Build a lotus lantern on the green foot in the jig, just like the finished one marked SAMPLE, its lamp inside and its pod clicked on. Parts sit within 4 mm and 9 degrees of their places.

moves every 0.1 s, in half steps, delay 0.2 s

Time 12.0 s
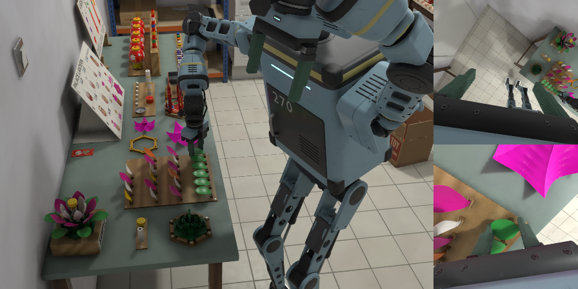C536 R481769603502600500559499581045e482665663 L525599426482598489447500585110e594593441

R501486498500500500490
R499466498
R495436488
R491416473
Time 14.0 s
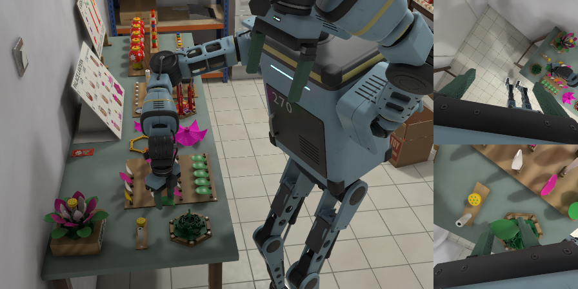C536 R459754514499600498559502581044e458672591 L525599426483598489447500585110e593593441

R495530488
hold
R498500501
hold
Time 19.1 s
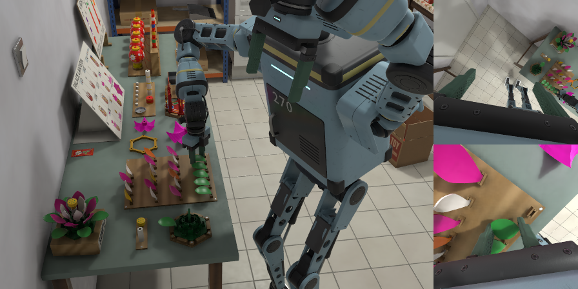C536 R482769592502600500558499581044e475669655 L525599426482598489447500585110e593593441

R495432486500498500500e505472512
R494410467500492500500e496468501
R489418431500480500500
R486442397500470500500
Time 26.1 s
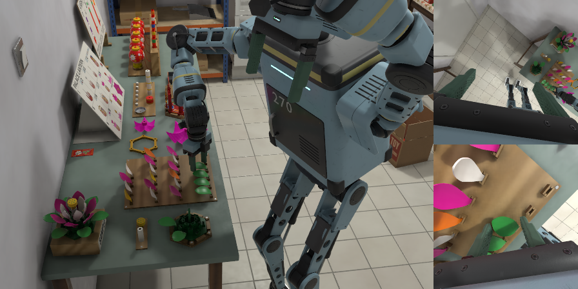C536 R484767580503600500558499581054e469671645 L525599426483598489447500585110e593593441

R501502498500500500490
R500498500500500500490
R500484500500500500490
R499462498
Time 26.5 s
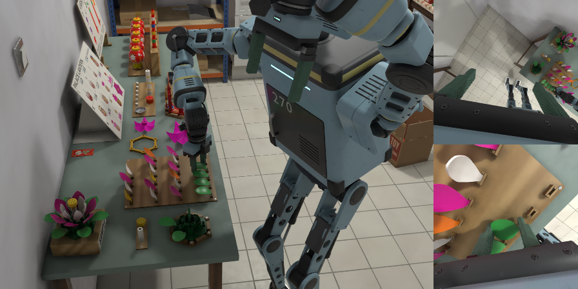C536 R484769580503600500558499581044e469672644 L525599426482598489447500585110e593593441

R498430483500492500500
R500412463500478500500
R503424424500450500500e463472438
R509454389499426502500e443484386
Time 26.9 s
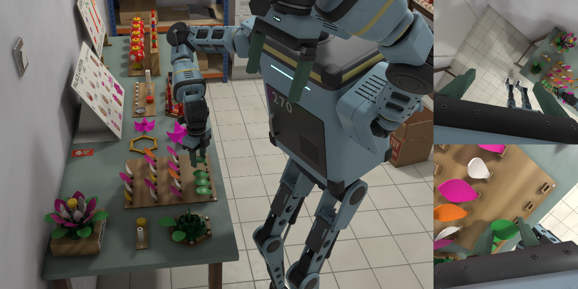C536 R484758578503600499555499584044e469669646 L525599426482598489447500585110e593593441

R510478368499412502500e443492355
R513494365498408499500e459498351
R513498365498406499500e475496351
R513498365496406501500
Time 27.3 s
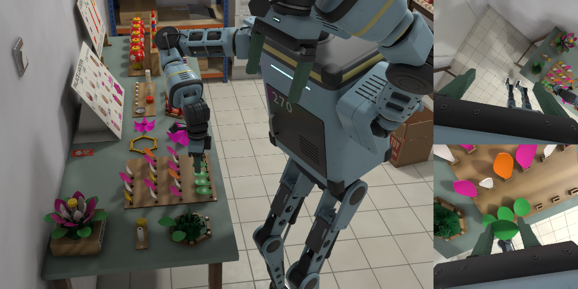C536 R486750554502600500502500600044e459665625 L525599426483598489447500585110e593593441

R513498365496406501500
R513498365498406499500
R511500364498406499500
R512506367496408499500
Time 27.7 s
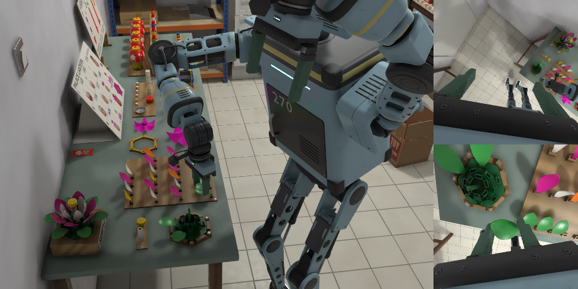C536 R489749525503600500437502578044e457665594 L525599426483598489447500585110e593593441

R512528377496416499500
R509550395498430501500
R505562435498456501500
R501560473498482501500
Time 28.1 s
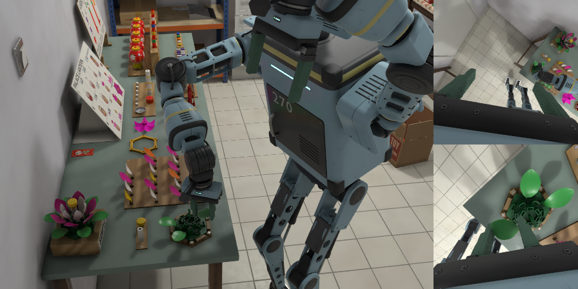C536 R491755495504600501402504519044e468670563 L525599426483598489447500585110e593593441

R499538496
R498514501
R499502502500500500500
hold
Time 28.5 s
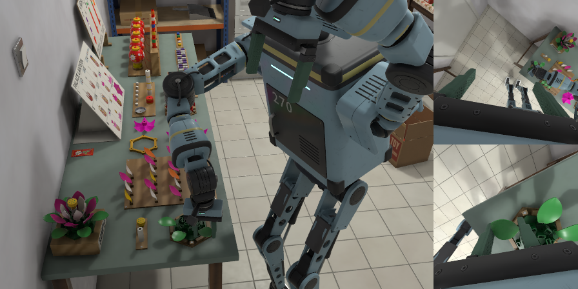C536 R492763491503600500401503511044e471675559 L525599426482598489447500585110e593593441

R498500501
R491500510
R485502519501500498500
R488506515
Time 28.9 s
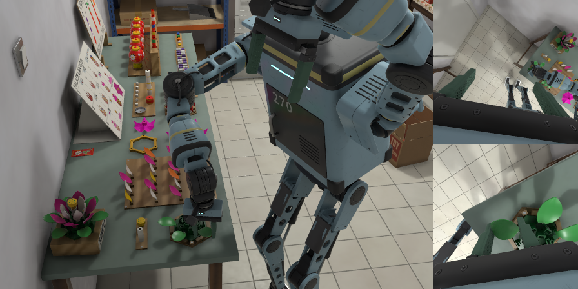C536 R492763492504600500401504511044e471675559 L525599426482598489447500585110e593593441

R497506505
R500508500
R501510498
R500508500
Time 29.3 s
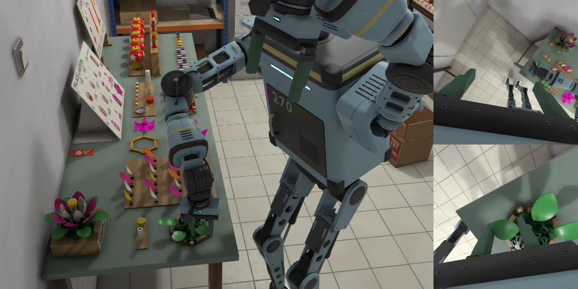C536 R490764494505600500401505511044e470676562 L525599426483598489447500585110e593593441

hold
hold
R500508500
R500512500500500500510
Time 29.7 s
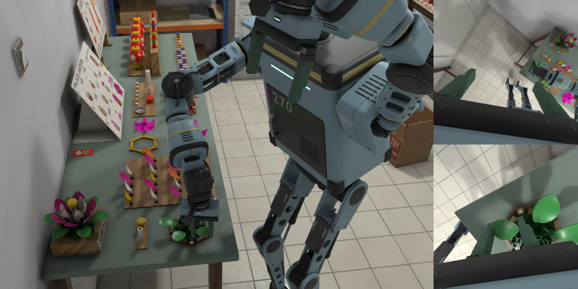C536 R490765494505600500401505511044e470676561 L525599426482598489447500585110e593593441

R499510502
hold
R500500500
R501494498
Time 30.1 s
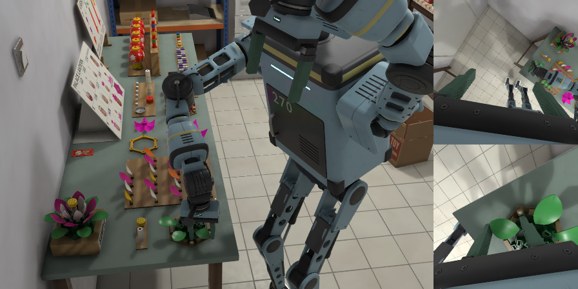C536 R490767494505600500401505511054e471678561 L525599426483598489447500585110e593593441

R500466500
R497434503500504500500
R494410523500516500500
R494406548500536500500e462432548
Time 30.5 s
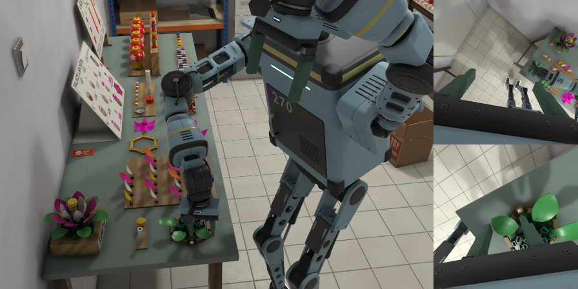C536 R489760494504600500401504512054e469673562 L525599426482598489447500585110e593593441

R494438579502564501500
R495480604502586501500
R495510619502600501500
R493518620502604501500
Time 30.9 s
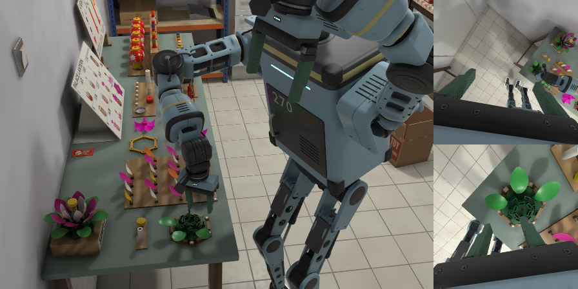C536 R488747510503600499415503552054e460663577 L525599426482598489447500585110e593593441

R495522619504604501500
R497524621504604501500
R495524621502604501500
R495524621502604499500
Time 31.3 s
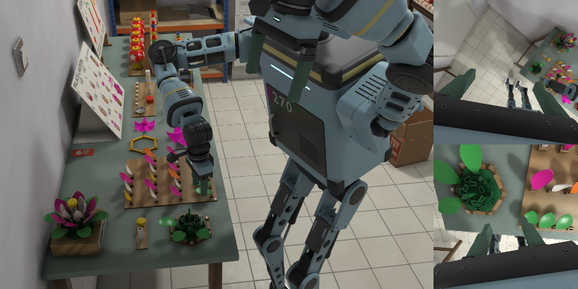C536 R487750532501600499466502594054e457665595 L525599426482598489447500585110e593593441

R496528617502598499500e521516617
R498532611502590499500e529512609
R498534586502562499500
R499536560502532499500
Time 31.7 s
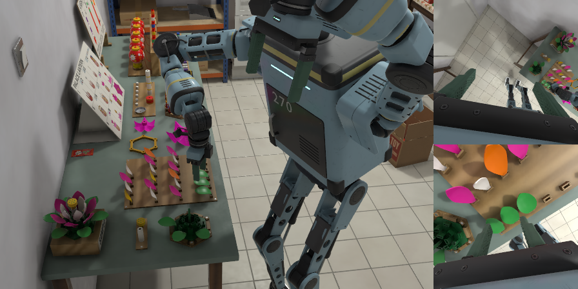C536 R486756558501600500539500592054e459669621 L525599426482598489447500585110e594593441

R499524529502512501500
R500510508
hold
R500500500
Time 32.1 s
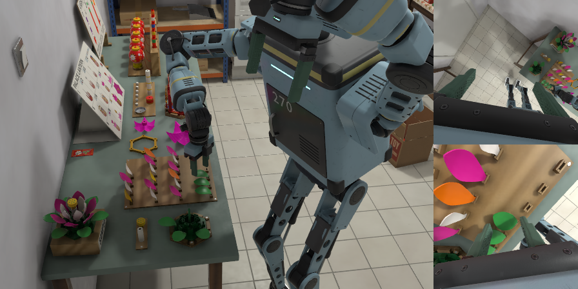C536 R486762569501600501559499581054e464672634 L525599426482598489447500585110e594593441

hold
R498516501498498499500
R498532501496498499500
R500536500
R500528500498500499460
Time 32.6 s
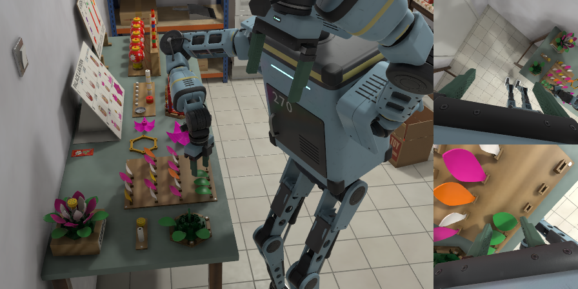C536 R485764569501600500558499581054e464673634 L525599426482598489447500585110e594593441

R500514500498500499460
R500504500500500500460
R502502501500500500490
R502502501500500500490
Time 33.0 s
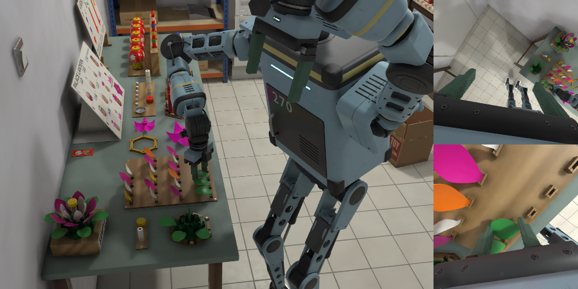C536 R485769569502600499558500581045e464675634 L525599426482598489447500585110e594593441

R500488500500500500490
R498468499
R493436488500510500500
R485416471500526500500e491462496
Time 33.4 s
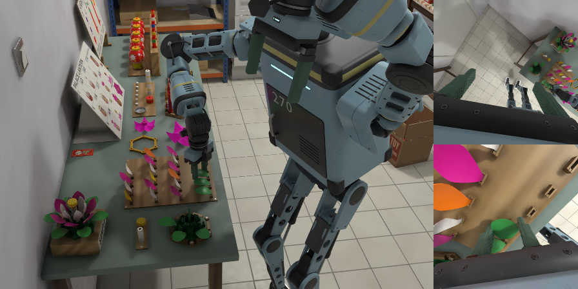C536 R485767569502600499558500581044e464675634 L525599426483598489447500585110e593593441

R469430436500550500500e478474459
R456462401499570502500e470498420
R448490383501580502500e472518395
R447506378501582504500e482524390
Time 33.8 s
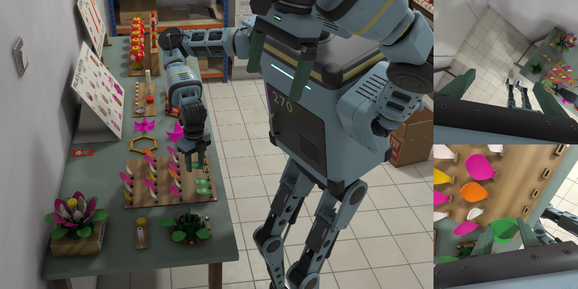C536 R481753559501600498578501563044e462669632 L525599426482598489447500585110e594593441

R452522384499580504500e494530391
R456534393499574504500
R466544425499552502500
R482548460499526502500
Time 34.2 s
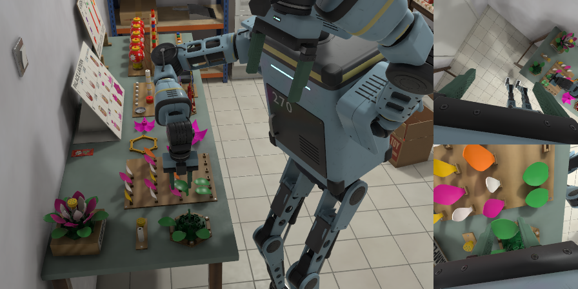C536 R469756531498600500600502502044e458675603 L525598426482598489447500585110e594593441

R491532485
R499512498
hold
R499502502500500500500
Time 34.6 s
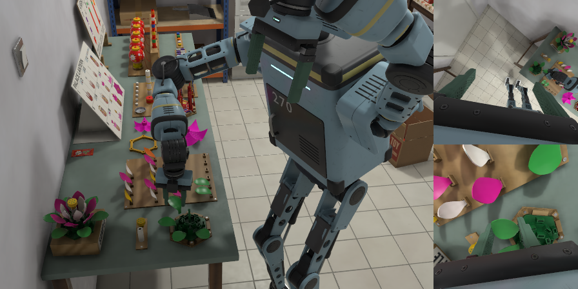C536 R466763526497600500599503490044e460680597 L525599426483598489447500585110e593593441

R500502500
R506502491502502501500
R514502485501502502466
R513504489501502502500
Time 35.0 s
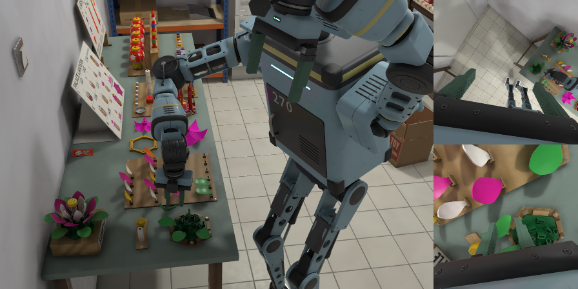C536 R466763526497600500599503490034e460680597 L525599426482598489447500585110e594593441

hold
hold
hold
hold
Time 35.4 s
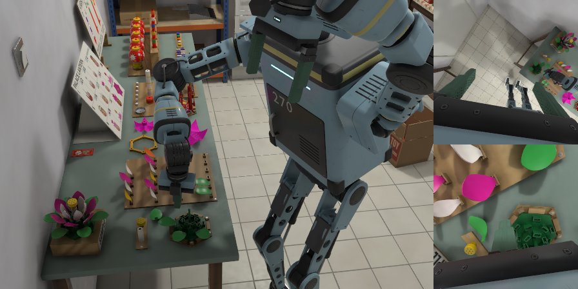C536 R468763524496600501599504489000e460681594 L525599426482598489447500585110e594593441

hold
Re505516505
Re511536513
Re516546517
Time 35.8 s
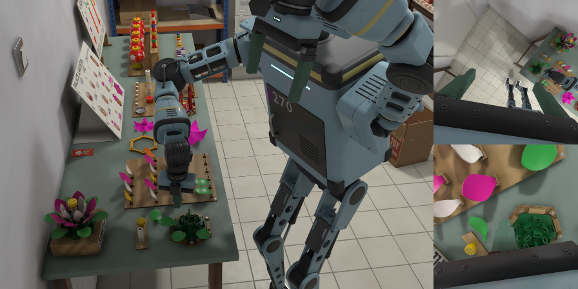C536 R468763524496600501599504489000e460681594 L525599426482598489447500585110e594593441

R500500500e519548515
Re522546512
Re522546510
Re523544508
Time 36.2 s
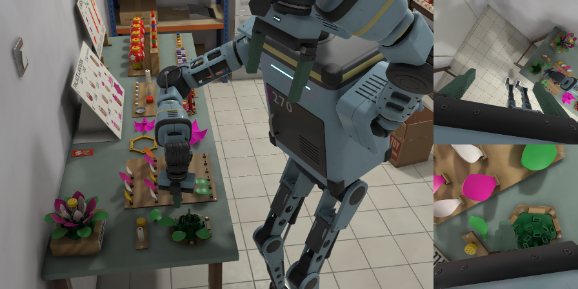C536 R468763524496600501599504489000e465692598 L525599426482598489447500585110e594593441

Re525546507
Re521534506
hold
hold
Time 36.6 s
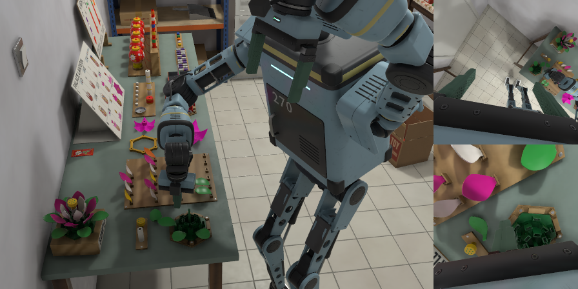C536 R468763524496600501599504489000e468699599 L525599426482598489447500585110e593593441

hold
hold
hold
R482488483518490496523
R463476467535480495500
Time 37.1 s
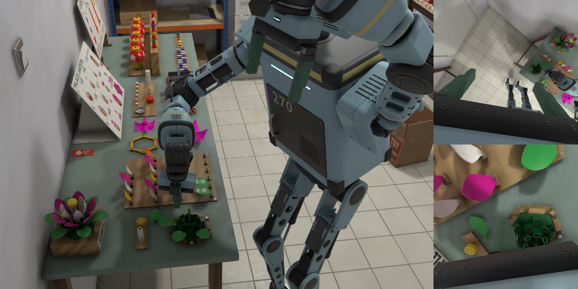C536 R468763524496600501599504489000e470701600 L525599426483598489447500585110e594593441

R457474460540476496500
R462484465542476499500
R461486469542476499500
R460486471537478500500
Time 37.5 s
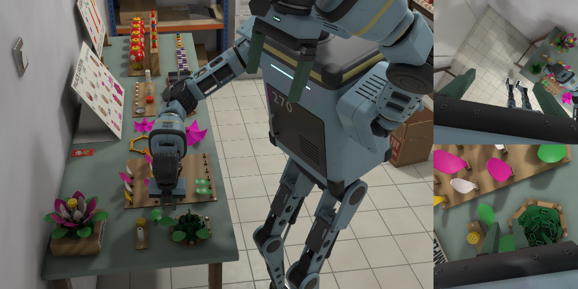C536 R461760517497597524600502504023e469696583 L525599426483598489447500585110e594593441

R462494473529482501500
R470498480520488503500
R484500490
R494500498501498502500
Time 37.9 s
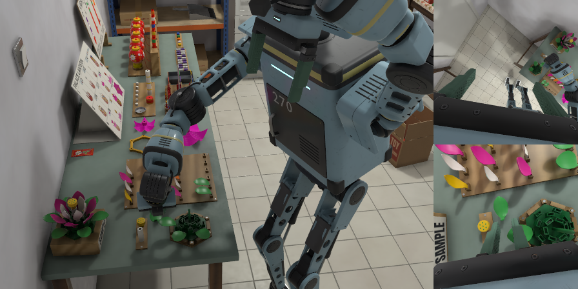C536 R453758511492587548598499519023e479688555 L525599426483598489447500585110e594593441

hold
hold
R501498498 L499504498
R501496498e488508505 L497512497501500498500e499502502
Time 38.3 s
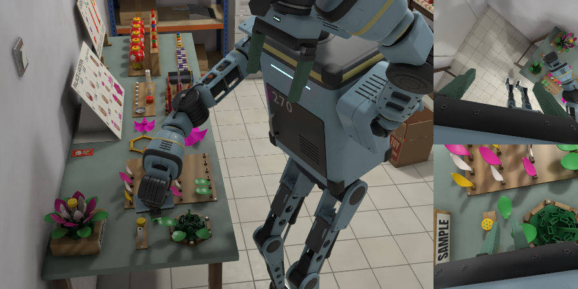C536 R452758511491587549598499520023e480687554 L525599426482598489447500585110e594593441

Re474516512 L495524497e501508502
Re464526517 L495532497501500498500e500518500
Re460530518 L498530499e503526497
Re460534516 L500532500e503532497
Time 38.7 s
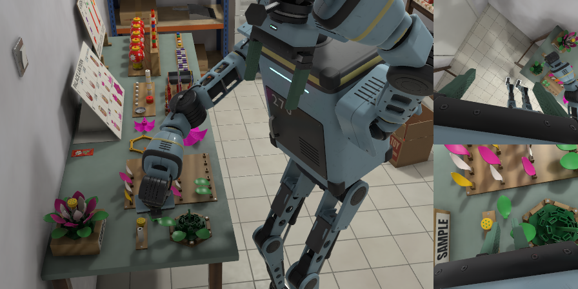C536 R452758511491587549598499520023e476691556 L524604425484598490447500585110e594595441

Re463536513 L502534501e502534499
Re466534510 L504532501e504534501
R499498502e473532507 L505530503e506532502
R500500500e476522504 L505526503e506528502
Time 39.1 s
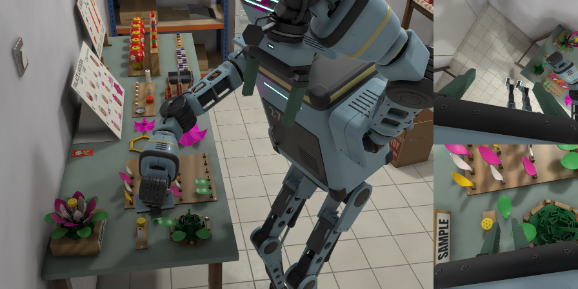C536 R452757511490587548598500520023e468698560 L523611425484598490447500585110e594603440

R500502500e479508501 L505522503499500502500e505522503
Re484502500 L504516501e505516505
R500502500 L504506501e504506507
hold
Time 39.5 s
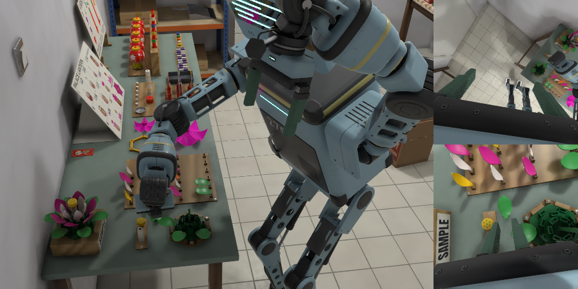C536 R452758511490587548598500520023e464701560 L524616426483598489447500585110e595607441

L499500502
hold
hold
hold
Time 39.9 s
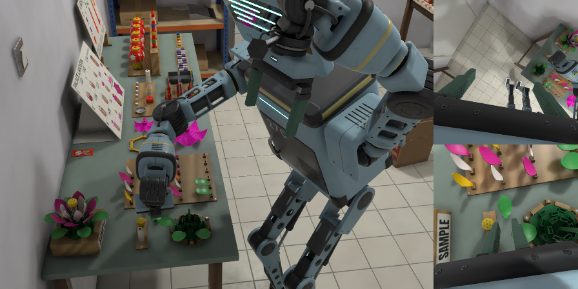C536 R452758511490587548598500520023e463702560 L525616426483598489447500585110e596608442

R496506514472502495500e467488562
R493512527445504490500e442480625
R494522530435504487500e451498644
R499536518438504486500
